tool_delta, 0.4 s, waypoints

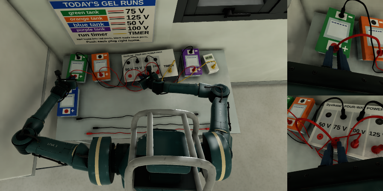R -5 1063 463, -40 71 59, 83 0 56, 12. L -442 1080 460, 0 71 70, 100 1 -1, 12. Base. Camera 1193, 0 95 30, 100 0 0

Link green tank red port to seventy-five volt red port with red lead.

R511497525500501500488 L509500523500501500488 B500500500
